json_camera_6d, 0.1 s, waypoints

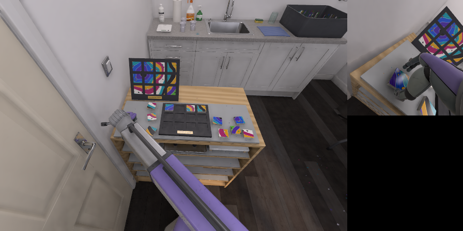R -263 60 875, 0 65 76, -7 -76 65, 61, tips 15 10 122, 24 85 123, 6 85 123, -9 32 78, -18 32 70. Base. Camera 751, 0 -65 -76
{"arm": {"position": [-0.263, 0.060, 0.875], "rotation": [-0.997, 0.053, -0.049, -0.072, -0.758, 0.648], "gripper": 0.061, "thumb": [0.015, 0.010, 0.122], "index": [0.024, 0.085, 0.123], "middle": [0.006, 0.085, 0.123], "ring": [-0.009, 0.032, 0.078], "little": [-0.018, 0.032, 0.070]}, "base": [0.000, 0.000, 0.000]}

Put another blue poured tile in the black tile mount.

{"arm": {"position": [-0.263, 0.069, 0.885], "rotation": [-0.998, 0.053, -0.045, -0.070, -0.757, 0.650], "gripper": 0.062, "thumb": [0.015, 0.010, 0.122], "index": [0.024, 0.086, 0.123], "middle": [0.006, 0.085, 0.123], "ring": [-0.008, 0.031, 0.078], "little": [-0.018, 0.033, 0.071]}, "base": [-0.001, 0.000, 0.000]}
